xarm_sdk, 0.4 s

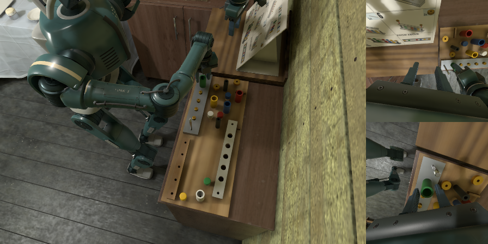R 407 117 81, -1 0 -100, 87 50 -1, 39. L 506 268 231, 0 -1 -100, -29 -96 1, 42. Base. Camera 543 -554 917, -18 46 -87, 97 24 -7
right.set_servo_cartesian([407.3, 116.8, 81.1, -179.5, -0.2, 120.0])
right.set_gripper_position(302)
left.set_servo_cartesian([505.6, 267.5, 231.4, 179.6, -0.1, -16.9])
left.set_gripper_position(323)
base.move(0.0, 0.0, 0.0)

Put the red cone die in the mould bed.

right.set_servo_cartesian([412.2, 89.7, 128.1, -179.6, -0.2, 118.2])
right.set_gripper_position(325)
left.set_servo_cartesian([516.6, 236.6, 214.1, 179.5, -0.1, -11.4])
base.move(-0.1, 0.0, 0.0)
